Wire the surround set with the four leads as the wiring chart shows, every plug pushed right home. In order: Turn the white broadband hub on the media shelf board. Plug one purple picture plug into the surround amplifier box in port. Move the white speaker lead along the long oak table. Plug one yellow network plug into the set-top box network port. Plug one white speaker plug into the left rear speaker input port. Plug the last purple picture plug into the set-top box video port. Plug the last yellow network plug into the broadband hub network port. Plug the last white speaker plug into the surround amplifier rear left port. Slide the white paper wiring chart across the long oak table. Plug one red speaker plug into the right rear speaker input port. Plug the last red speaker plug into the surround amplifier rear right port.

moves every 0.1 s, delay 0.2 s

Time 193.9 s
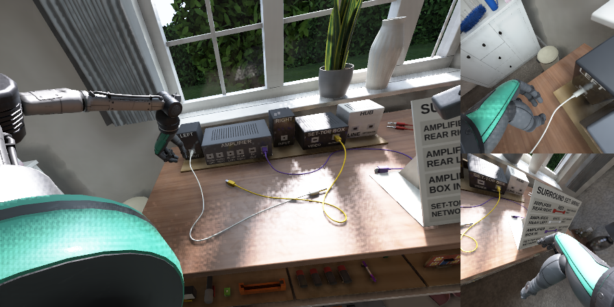C533 R588563300500600500571500570096t515488623i521606624m504606625r487607622l472604602e595567220 L440583393526595517596476487022t515472624i524435625m506435625r490460566l479461560e412502311 E546525

L499488500517531502500e481491467
L503491491516532502500e480495464
L509495483515532501500e480500463
L514499477512530499500e481504465
L517501474510527498500e484506468
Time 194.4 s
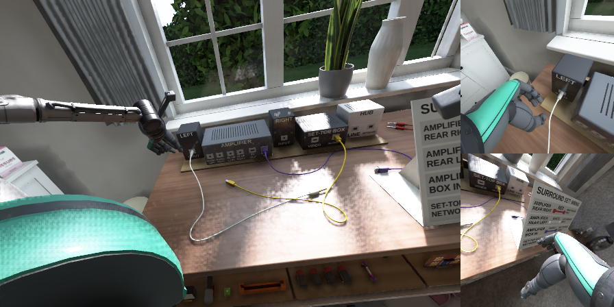C533 R588563300500600500571500570096t515488623i521606624m504606625r487607622l472604602e595567220 L440578395534590528579490439022t515472624i524435625m506435625r490460566l479461560e404499297 E546525

L516501476508522498500e487507474
L513501481505515498500e491507482
L508500489502508498500e495504490
Le499501496
hold
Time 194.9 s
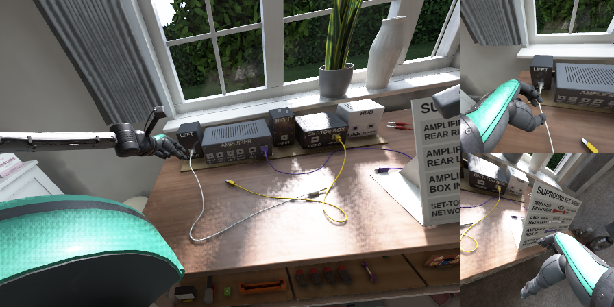C533 R588562300500600500571500570096t515488623i521606624m504606625r487607622l472604602e595567220 L449577382549584525543502410022t515472624i524435625m506435625r490460566l479461560e396502282 E546525

L500500500
hold
L500500500501500500500
L502498502502502500500
L505496506503504499500
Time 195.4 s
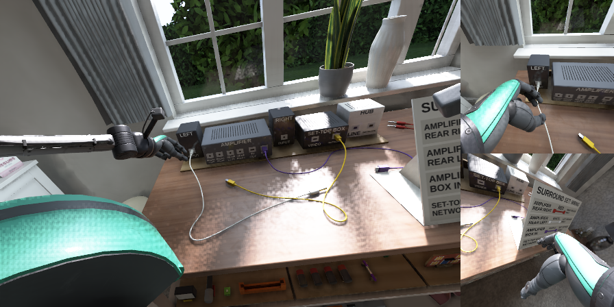C533 R588562300500600500571500570096t515488623i521606624m504606625r487607622l472604602e595567220 L449577382550583525542502409022t515472624i524435625m506435625r490460566l479461560e396502281 E546525

L509493511506508499500
L515490515509512499500
L520486518512516499500
L524484519515520498500
L527482517518524499500
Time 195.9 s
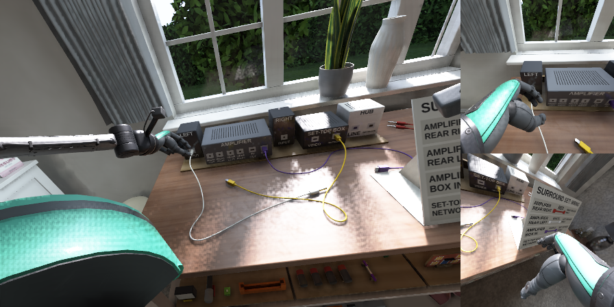C533 R588562300500600500571500570096t515488623i521606624m504606625r487607622l472604602e595567220 L455574387554580526529511405022t515472624i524435625m506435625r490460566l479461560e395506285 E546525

L531482514520528500500
L534484510521530502500e500522521
L535488504522533504500e501526522
L534493498522535506500e504528524
L531500492522537507500e508527526
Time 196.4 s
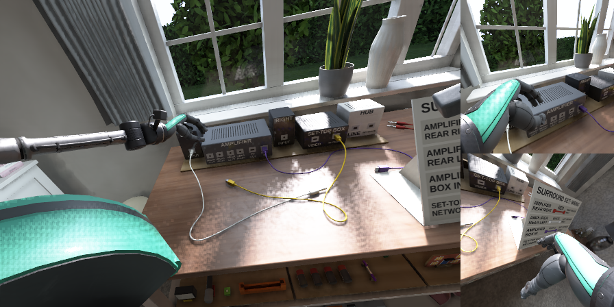C533 R588562300500600500571500570096t515488623i521606624m504606625r487607622l472604602e595567220 L471565395566572522482544412022t515472624i524435625m506435625r490460566l479461560e395517295 E546525

L527506487521538509500e511524527
L522513484519539512500e514522527
L516520482518539515500e517519527
L508525482516538516500e520519529
L500527483513537517500e522514527
